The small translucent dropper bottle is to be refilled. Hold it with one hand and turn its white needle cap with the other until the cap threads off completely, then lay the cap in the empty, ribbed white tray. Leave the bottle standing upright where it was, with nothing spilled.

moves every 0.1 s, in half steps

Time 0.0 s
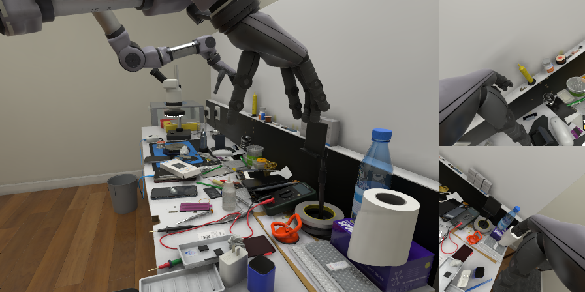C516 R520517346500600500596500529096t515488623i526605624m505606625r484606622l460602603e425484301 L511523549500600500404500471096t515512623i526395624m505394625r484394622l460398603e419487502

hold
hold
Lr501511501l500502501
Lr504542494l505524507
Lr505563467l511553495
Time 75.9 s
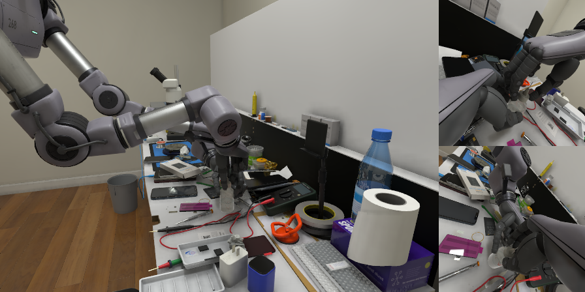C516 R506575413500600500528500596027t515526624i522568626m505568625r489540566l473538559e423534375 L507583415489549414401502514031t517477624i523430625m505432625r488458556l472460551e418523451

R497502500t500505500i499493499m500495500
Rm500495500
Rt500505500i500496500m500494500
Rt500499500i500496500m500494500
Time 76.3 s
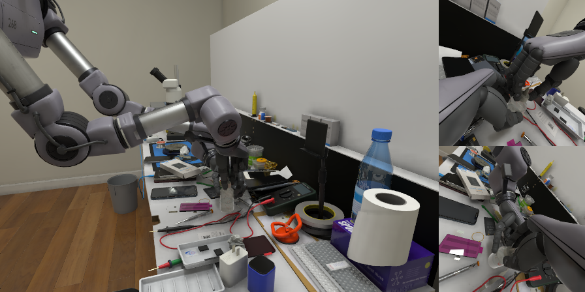C516 R506575413500600500528500596018t515529625i522562625m505561626r489540566l473538559e423534375 L507583415489549414401502514031t517477624i523430625m505432625r488458556l472460551e418523451

Ri500501500m500494500
Rt501510498i500496499m500496498
Rt503530489i499488495m500489493r500500498l500500498
Rt504538483i499483493m500485491r500500497
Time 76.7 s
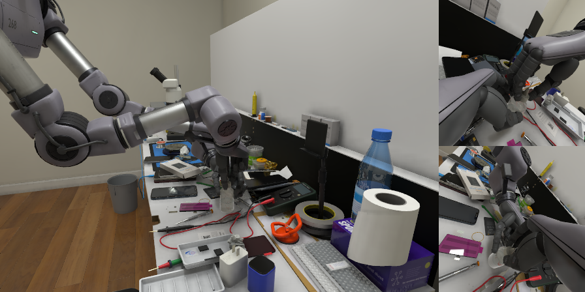C516 R506575412500600500528500596014t515531624i522561625m505559625r489540565l473538558e424534375 L507583415489549414401502514031t517477624i523430625m505432625r488458556l472460551e418523451

Rt504535484r500500497l500500497
Rt504535484i499482493m500484492r500500497
Rt505535484r500500497l500500498
Rt505536483m500483491r500500497l500500498
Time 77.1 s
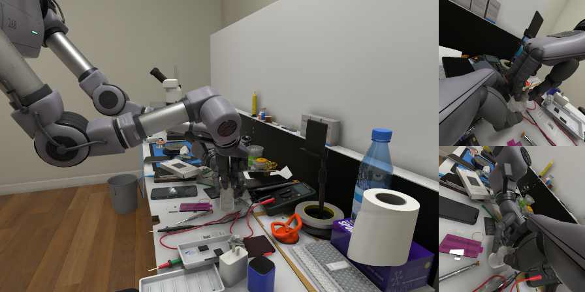C516 R506575412500600500528500596013t515531624i522561625m505559625r489540562l473538556e423534375 L507583415489549414401502514031t517477624i523430625m505432625r488458556l472460551e418523451

Rt505537482i498481492r500500497l500500498
Rt505538481m500482491r500501497l500501498
R497500500500498500500t505539480i498480491m500482490l500501498
R497500500500488500500t506540480m500481490r500501498l500501498
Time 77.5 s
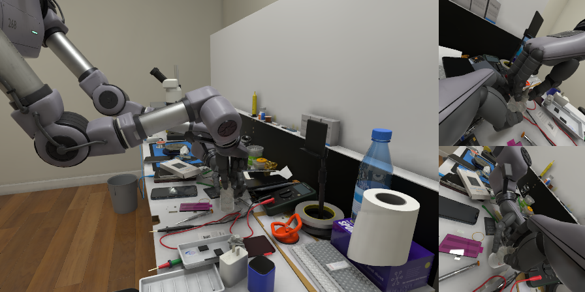C516 R506575412500600500527500596013t515532624i522561625m505559625r488541558l473538553e423534375 L507583415489549414401502514031t517477624i523430625m505432625r488458556l472460551e418523451

R497500500500476500500t506540479i498479491r500501498
R499500501500462500500t506543476i498478490m500479488l500501499
R499500501500456500500t506545474i498476489m500478487r500501499
R497500500500468500500r500502499l500501499
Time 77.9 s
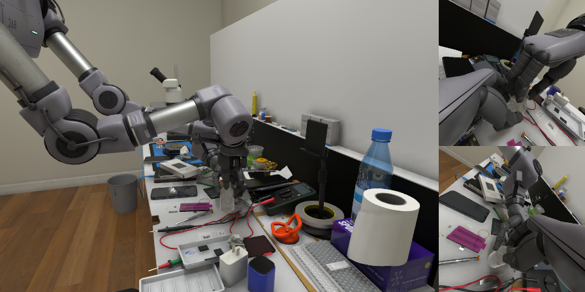C516 R507575412501600500502500600012t517532624i522561625m505558625r488542556l472539551e429532374 L507583415489549414401502514031t517477624i523430625m505432625r488458556l472460551e417523451

R496500501m500479488l500501499
hold
hold
R496500501500474503500
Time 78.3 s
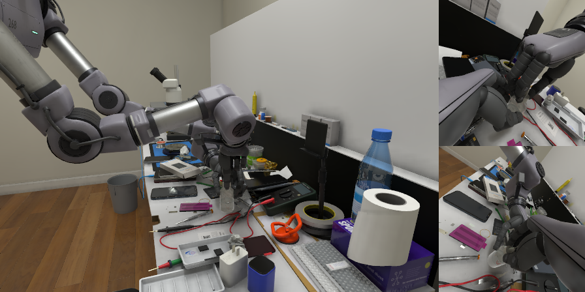C516 R506575412501600500498500600012t517532624i522561625m505557624r488543555l472540551e431531373 L507583415489549414401502514031t517477624i523430625m505432625r488458556l472460551e417523451

R497500500499454501500
R497500500499460501500
Rt501544474i498474488m500482489
hold
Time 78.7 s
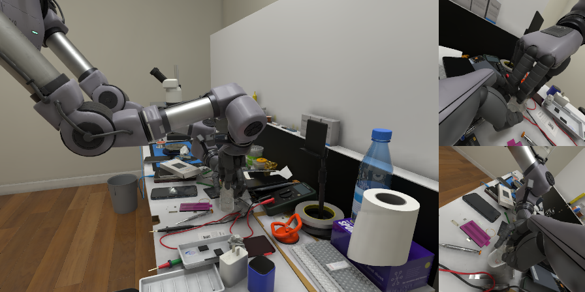C516 R507575412500600499477501597011t520533624i522562625m505556624r488543555l472540551e437528374 L507584415489549414401502513031t517478624i522431625m505432625r488458556l472460551e417523451

hold
R496500501500474500500
R497500500500452500500t499544475
R497500500501462501500
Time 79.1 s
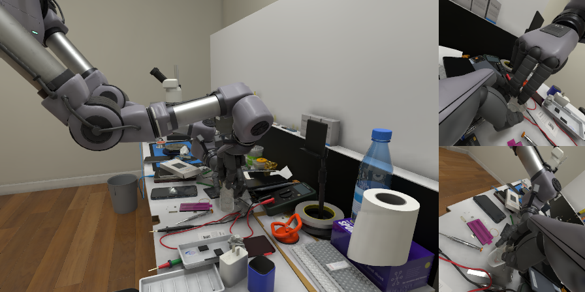C516 R507575412500600500458501591011t520533624i522562625m505556624r488543555l472540551e441526375 L507584415490550414401502513030t517477624i522431625m505433624r488458556l472460551e417523451

R494500500500484503500
R494500503500496500500
Rt498543475i498473487m500483490
hold
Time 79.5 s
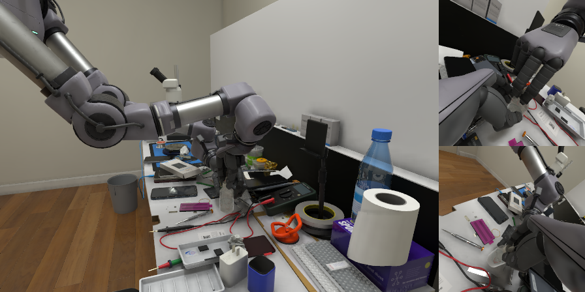C516 R507575412500600500456500590011t519533624i522562625m505556624r488543555l472540551e443524375 L507584416490550414401502513029t516476624i522431625m505433625r488458556l472460551e417523451

R496500501500494500500
R496500501500474500500t497543475
R496500501500456500500
R497500503500462500500
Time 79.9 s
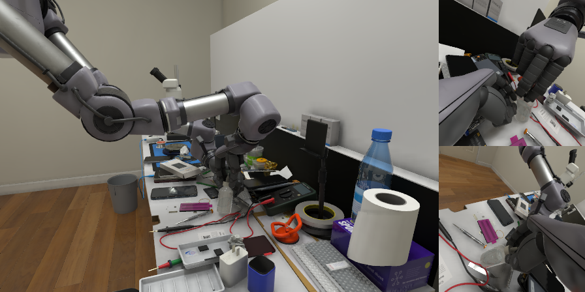C516 R507575412500600500442501582012t512533623i522562625m505559626r488543555l472540551e446522377 L506585416489550414401501513000t515457618i522437624m505446619r488458556l472460551e417523452

Rt503542477m500479487 Lt505472485i498523492m500512496r500499500l500499500
R500500500t516536483i498479491m500477486 Lt503483491i498519493m500508498
Ri499486495m500478488 Lt498520510i501492503m500488508r500502510l501502508
Rt523528490i499491497m500482491 Lt498517509i500495502m500490507
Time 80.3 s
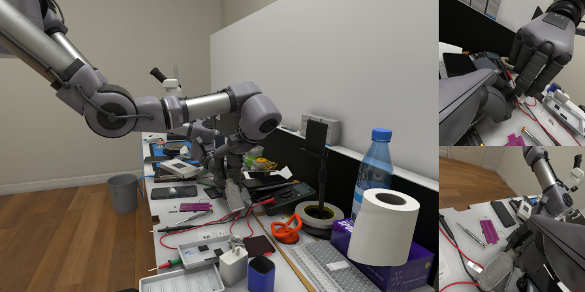C516 R506575412501600500436501577001t494538619i521551622m505559626r488543555l472540551e447520378 L505586415488550414401500514000t517452619i522441624m505448622r489459561l473462555e418523451

Rt523529490i499490497 Lt498512508i500499502m500495506
R500500500t523534486i499487494m500478488 L500500500t499502503l500500502
Rt522538483i499484492m500477487 Lt500496500i500503500m500505500
Rt522543476i498479489m500474484 Lt500495500i500504500m500504500
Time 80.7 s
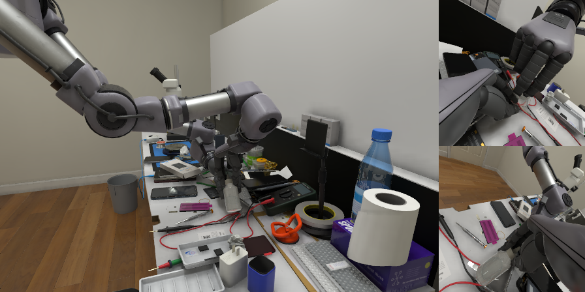C516 R506574412501600500436501577004t496537620i521553624m505558626r488543555l472540551e447520378 L505586415488550414401500514000t515460624i521444625m505448625r489460566l473462559e418523451

Rt522539481i499482491m500477486 L501498507i500504500
Rt521532487i499487494m500481489 L503498517i500504500
Rt524531489m500480489 L504492527t501492497i500503499m500505498
Ri499488495 L504486533t503478491i499510496m500511494r500500497l500500497
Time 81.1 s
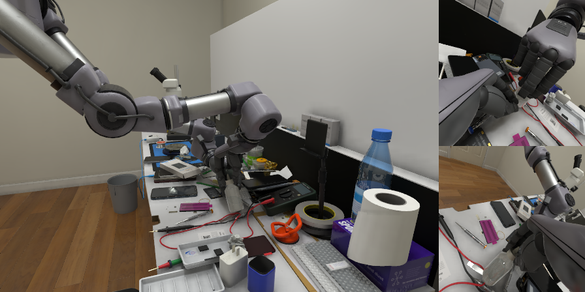C516 R506575412500600500436500577002t495537620i521552623m505558626r488543555l472540551e448520378 L506584419488550414401500514000t515457624i521447625m505450625r489460566l473462559e418523453

L501488524t501487495i500505498m500506497
Rt522535486i499485494m500480490 L500496511t500497499i500501499m500501499r500500497
Lr500500497l500500498
Li500501500r500500497l500500498
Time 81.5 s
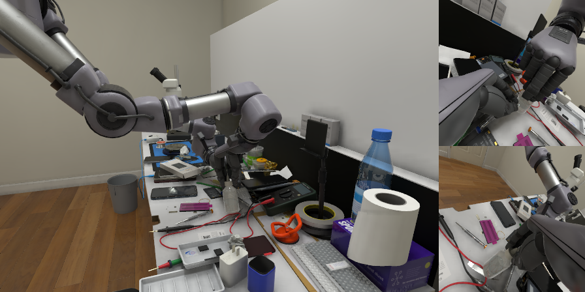C516 R506575412500600500436500577006t498536622i521555625m505557627r488543555l472540551e448520378 L506583421488550414401500514000t515456624i521446625m505450625r489460561l473462556e417523454

Rt518536484i499482491 Lt500497499l500499498
R500498500 Lt500504500i500497501m500495501r500499500l500499500
R500496500 Lt500519501i502484501m500481502r500500503l500500503
R499494501 Lt500530501i502478501m500473501r500501505l500501505
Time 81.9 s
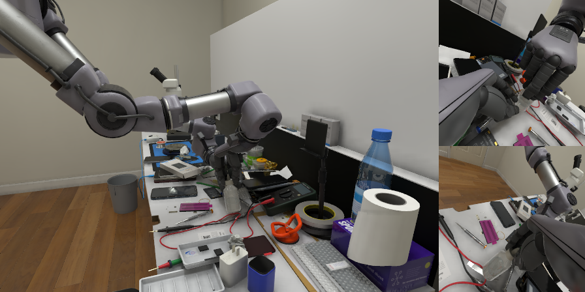C516 R506574412500600500436501577004t496536621i521553624m505557627r488543555l472540551e448520378 L506583421488550414401500514015t515467625i522436627m505438627r489459562l473462556e417523454

R499496504 Lt500528500i502476499m500474499r500501505
hold
hold
Rt517527487i499490495m500484490
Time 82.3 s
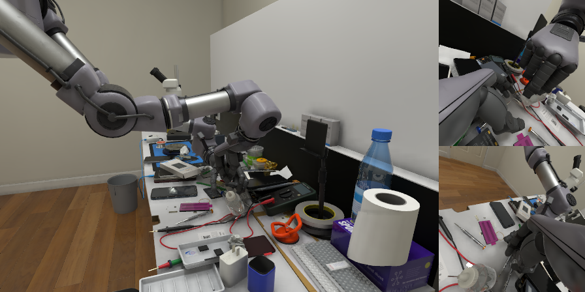C516 R506574413500600500436500577000t504550618i520538617m505555626r488543555l472540551e447520378 L506583421488550414401500514057t515489624i524417625m505417625r489460566l473462559e417523454

Rt516527485i500497499m500479487
Rt515529482i500496499m500475485
Rt514530480i500495498m500473483
Rt514529480
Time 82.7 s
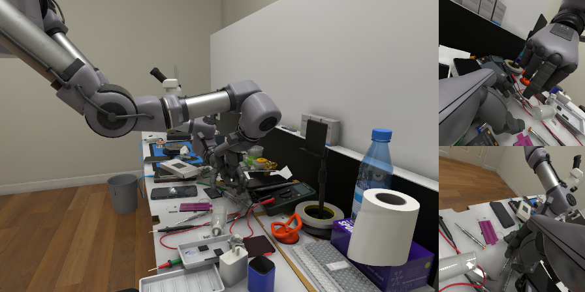C516 R506574413500600500436500577000t506553618i519534616m505557627r488543555l472540551e447520378 L506583421488550414401500514058t515490624i524417625m505417625r489460566l473462559e417523454

Rt514529480i500496498m500472482
Rt513526483i500499499m500473483r500500499l500501499
Rt512519488i500503501m500478487r500501498l500501498
R500498500t511512493i500506504m500482491r500501498 L500498500
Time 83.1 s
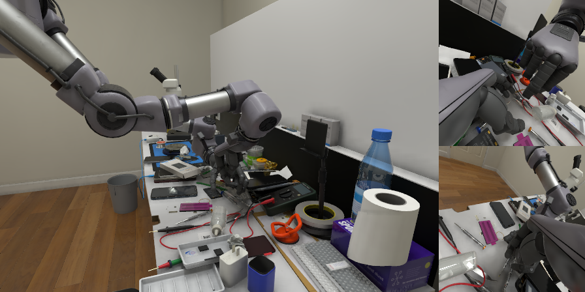C516 R506574413500600500436501577000t507553618i520536617m505557627r488544554l472541549e447520378 L506583421488550414401500514058t515490624i524417625m505417625r489460566l473462559e417523454

R500488500t510505497i501509506m500486494r500501498l500501498e500488500 L500488500e500488500
R500474500t509497500i501511506m500490496r500501498e500472500 L500474500e500472500
R501462501t507489503i501512505m500495498r500501499e500460500 L500462500e501460501
R501464501m500496499r500500502l500499503e500462500 L500464500e501462501
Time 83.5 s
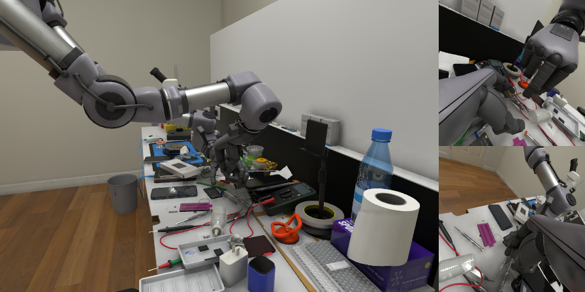C516 R506568413501600500437501577000t511548618i520540620m505555627r488544553l472542548e447515378 L506577421488550414401500514058t515490624i524417625m505417625r489460566l473462559e417519454

R500480500t505492503i501511505m500496499r500499504l501498504e500478500 L500480500e501476501
Rt504493502r500498505l501498505
R499500499m500496498r500498504
Rt503492502r500499503l500499502
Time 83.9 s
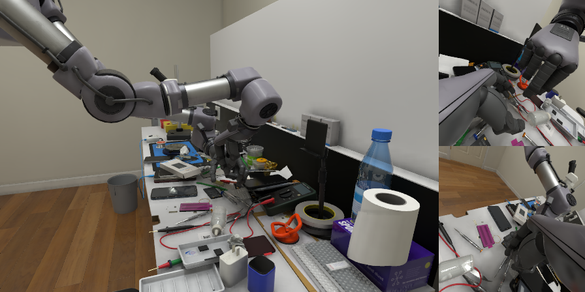C516 R506566413500600500436501577000t511548618i520541620m505554628r488541559l472540553e447512378 L506576421488550414401500514058t515490624i524417625m505417625r489460566l473462559e418516454

Ri501511505l500499502
Rt502486503i501513506m500500499r500499506l500499505
R497504492504494496500t501484503i502521506m500507499 L501496504t500501500i500499500m500499500
R493508482510486493500t501482503m500511500r500499505l500499504 L503488511
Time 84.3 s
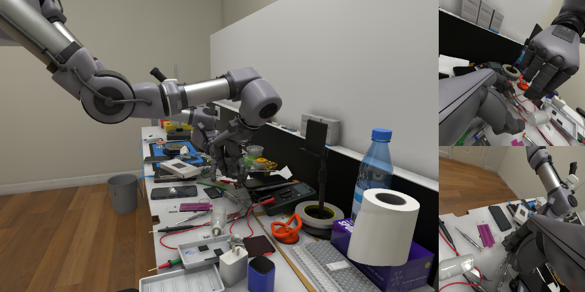C516 R506567412502600502434500575007t512535620i521556626m505558626r489540564l473538558e447513378 L507575422488550414401500514059t515490624i524416625m505417625r489460566l473462559e418516454

R489512472514478489500t501486502i502518502m500512500 L507484518m500499500
R489514469517476489500t502489502i501513500m500511500 L507482521
R492514469517476489500t502490501i501512499m500510499 L508480523
R492516469516478487500t501490501i501510499m500511499 L508480523
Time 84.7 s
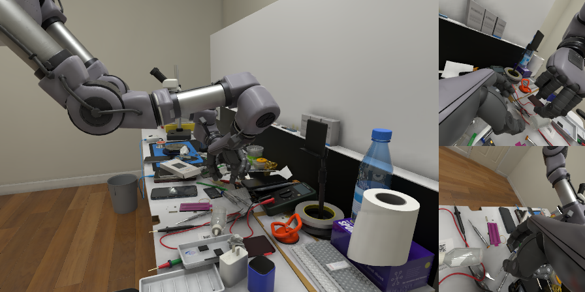C516 R504569406509599514423498563037t513521622i523572626m505572626r489540566l473538559e444517372 L508571426488550414401500514060t515491624i524416625m505416625r489460566l473462559e417516456

R490514470516478487500t501490501i501510500m500511500 L507482518
R490516470517476489500t501490501i501510500m500511500 L507484518
R492514472516476490500t501491501i501509500m500509500 L504486516
R493514473516476487500 L506486514
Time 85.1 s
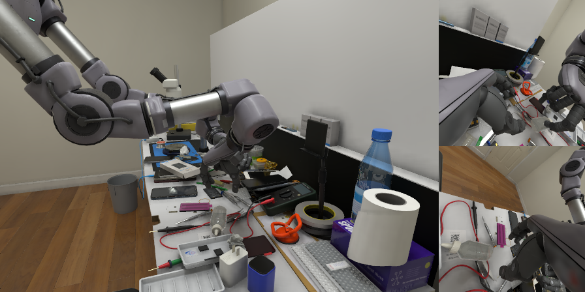C516 R503572401514595528413499549061t514509624i524585626m505585626r489540566l473538559e441521366 L509568430488550414401500514060t515491624i524416625m505416625r489460566l473462559e418516458

R493516473517478489500t501498501i500503499 L504488513
R492522469517478492500 L504490513
R496524467516476493500 L504490510
R496526470517476494500 L504490510
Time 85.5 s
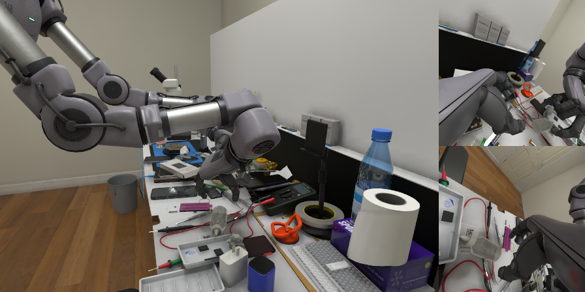C516 R501576395514590541406500534064t515508624i524587625m505586626r489540566l473538559e441522360 L510566432488550414401500514060t515491624i524416625m505416625r489460566l473462559e418516459

R497526472517478494500 L503492508
R497526475517478494500 L501494507
R499518482511484494500 L501496504
hold
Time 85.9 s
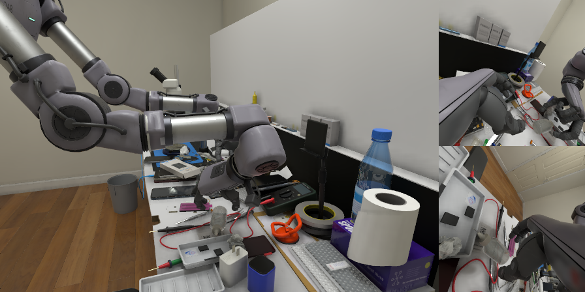C516 R501580391511585552402500522064t515508624i524587625m505586626r489540566l473538559e443521356 L510565433488550414401500514060t515491624i524416625m505416625r489460566l473462559e418515460

R500502500500498500500
R500500500
R500500500500500500500i500499500m500499500
R499510496501498499500t500504500i500496500m500496500
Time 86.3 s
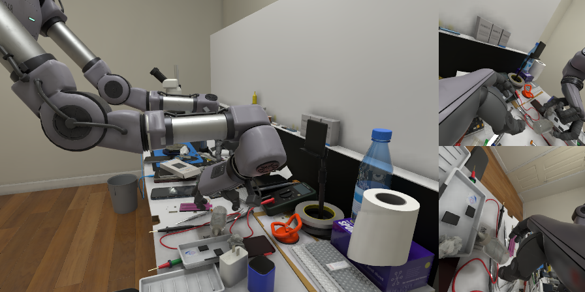C516 R501581391511585552402500521063t515508624i524586625m505586626r489540566l473538559e443521356 L511565433488550414401500514060t515491624i524416625m505416625r489460566l473462559e418515460

R499528490503494500500t500505500i499494500m500495500
R501536487503490500500t500505500m500495500
R503534489503492500500t500507500i500496500m500496499
R501526493503494500500t501519498i499491500m500491498r500500498l500500498
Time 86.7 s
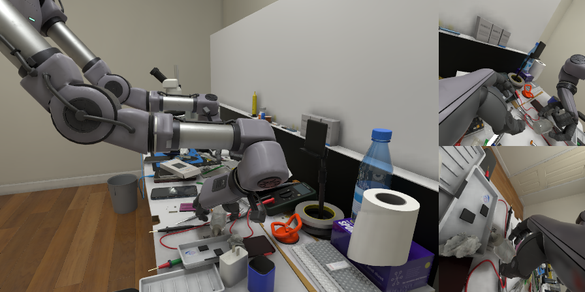C516 R501588389508583555401499515049t515516624i523580625m505579625r489540566l473538559e447518356 L511565433488550414401500514060t515491624i524416625m505416625r489460566l473462559e418515460

R499520493503494500500t500501500i500499500m500499500r500500501l500500501
R499512496501496499500t500494500i500502500m500503501r500500501l500500501
Rt499489501i500505500l500500501
Rt500495500i500502500m500502500
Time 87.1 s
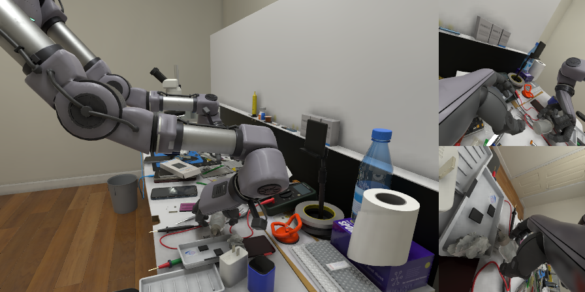C516 R500590388507583556401500513052t515513625i523580625m505580626r489540566l473538560e449517357 L510565433488550414401500514060t515491624i524416625m505416625r489460566l473462559e418515460

R500500500t500499500
hold
hold
hold
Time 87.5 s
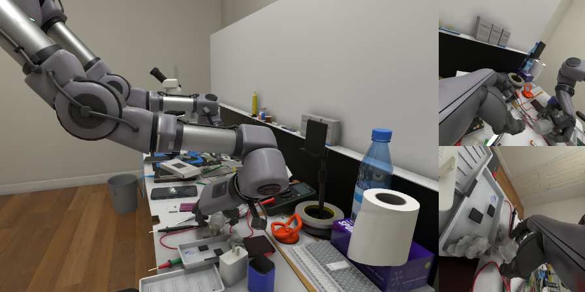C516 R500590388507583556401500513052t515513624i524580625m505580625r489540566l473538560e449517357 L510565433488550414401500514060t515491624i524416625m505416625r489460566l473462559e418515460

R503500500
hold
R503500500
hold
hold
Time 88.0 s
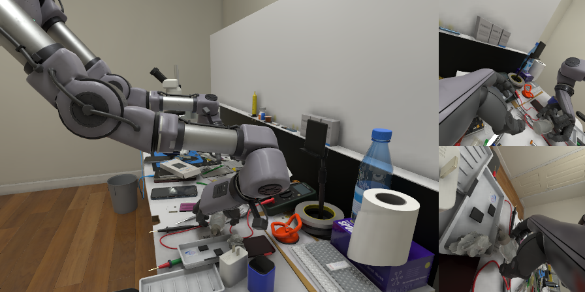C516 R501590388507583556401500513052t515513624i524580625m505580625r489540566l473538560e450516357 L511565433488550414401500514060t515491624i524416625m505416625r489460566l473462559e418515460

Rt500502500i500498500m500498500
Rt500505500i500495500m500495500
Rt500505500m500495500
Rt500505500i500495500m500495500
Rt500504500i500495500m500495500
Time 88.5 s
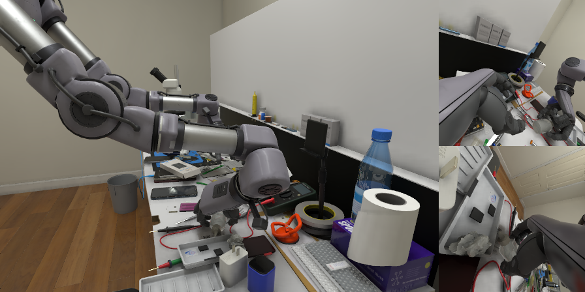C516 R501590388507583556401500513042t515518624i523575625m505575625r489540566l473538560e450516357 L510565433488550414401500514060t515491624i524416625m505416625r489460566l473462559e418515460

Rt500504500i500495500m500495500
Rt500504500i500495500m500495500
Rt500499500i500495500m500501500
Rt500506499i500498500m500497499r500500499
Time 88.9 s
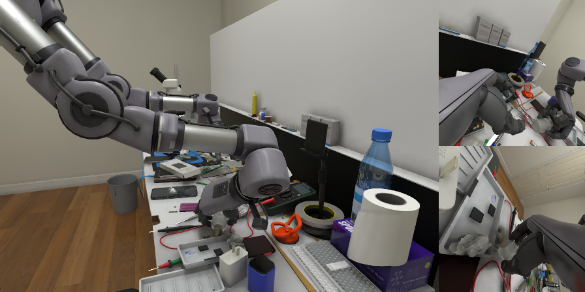C516 R501590388507583556401500513036t515519625i523570626m505572626r489540566l473538560e450516357 L510565433488550414401500514060t515491624i524416625m505416625r489460566l473462559e418515460

Rt501515497i500495499m500494498r500500497l500500498
Rt502523495i499492498m500490497
Rt502522494i499490497m500490496r500500497l500500497
Rt502522494i499488497m500488496r500500497
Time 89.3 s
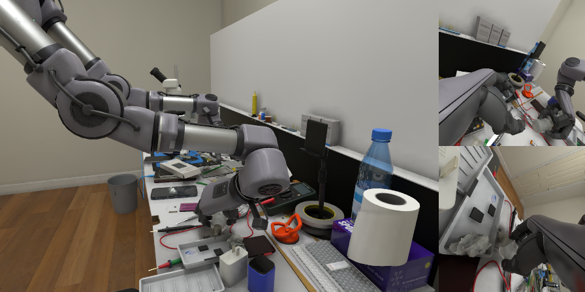C516 R501590388507583556401500513033t515522624i523570626m505571625r489540564l473538558e450516357 L510565433488550414401500514060t515491624i524416625m505416625r489460566l473462559e418515460

Rr500500497l500500498
Rr500500497l500500498
Rr500501497l500500498
hold
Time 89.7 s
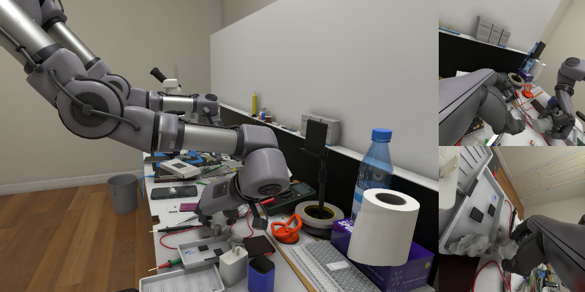C516 R501590388507583556401500513033t515523624i523570625m505571625r489540559l473538555e450516357 L510565433488550414401500514060t515491624i524416625m505416625r489460566l473462559e418515460

R499494501497502500500r500501498l500501498
R501472507489512503500
R499452513482524504500r500501498l500501498
R499452516479530507500
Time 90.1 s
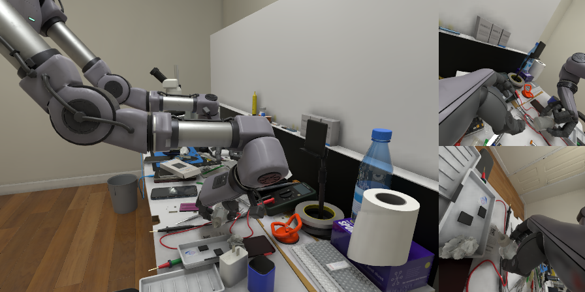C516 R501585389511587549402500521033t515523624i523570625m505571625r488541557l473539553e445519356 L511565433488550414401500514060t515491624i524416625m505416625r489460566l473462559e418515460

R497464514477532508500
R503470514479532510500r500501499l500501499
R504470516479532510500
R503474514479530510500
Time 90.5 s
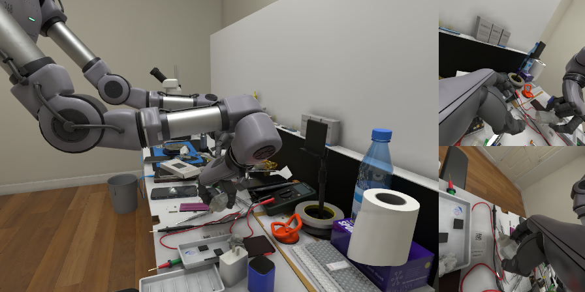C516 R501578391514594531410499543033t515523624i523570625m505571625r488543555l472540551e440522358 L510565433488550414401500514060t515491624i524416625m505416625r489460566l473462559e418515460

R501478516482530510500
R504482516484532513500
R506486514486534514500
R506488514484534516500
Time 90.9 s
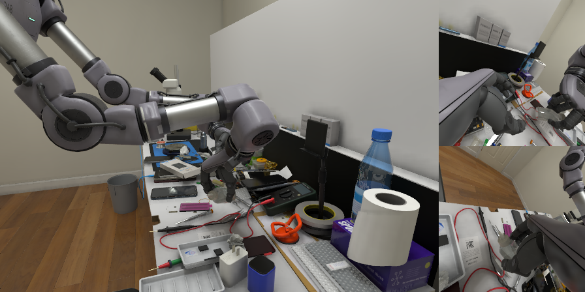C516 R502574394511598516422498562033t515523624i523570625m505571625r488543555l472540551e440522362 L510565433488550414401500514060t515491624i524416625m505416625r489460566l473462559e418515460

R504490516486532514500
R504490516486532514500
R506490514486534514500
R506492514487534516500
